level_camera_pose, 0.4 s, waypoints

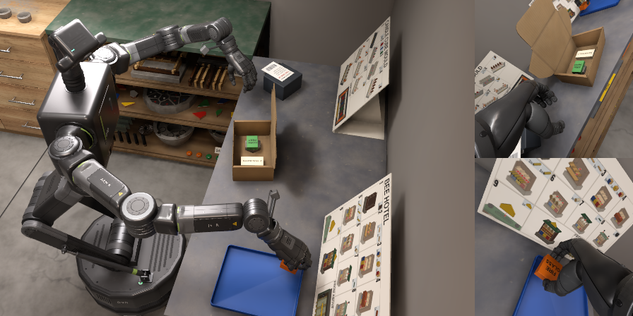R 135 1190 654, 1 100 0, 93 -1 -38, 47, tips 16 17 124, 23 81 125, 6 76 125, -10 40 60, -21 40 54. L -11 1114 1350, 0 100 0, -75 0 67, 44, tips 15 -17 124, 21 -76 126, 4 -77 125, -12 -77 122, -28 -79 109. Base. Camera 1250, -1 75 66, 100 2 0
R534797413501600500593499462047t500500500i500500500m500500500r500500500l500500500 L497779587500600500425500567044t500500500i500500500m500500500r500500500l500500500 B500500500

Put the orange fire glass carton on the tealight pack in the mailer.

R534797414501600500593499463031t500510498i500498500m500490497r500501497l500501498 L497779587500600500425501567044
